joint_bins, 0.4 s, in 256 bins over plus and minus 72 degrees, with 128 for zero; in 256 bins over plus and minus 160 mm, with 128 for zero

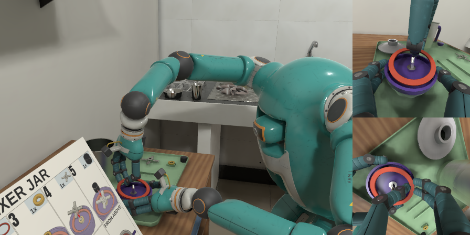R joints 125 21 -97 57 -81 85 -58, 597 19 69, 13 -21 -97, 48 -85 24, 3, tips 0 -9 145, 12 11 146, -12 11 146. L joints 52 56 -42 110 -135 16 -72, 574 57 38, 61 -75 -26, -76 -64 7, 96, tips 0 57 146, 12 -56 147, -12 -54 147. Torso joints 407. Base. Camera 669 868 533, -24 -92 -32, -97 25 0

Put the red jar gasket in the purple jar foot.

128 128 128 128 128 128 128 0 128 124 130 128 130 129 128 130 129 128 128 128 128 128 128 128 164 128 128 128 128 128 128 128 128 128 128 128 128 128
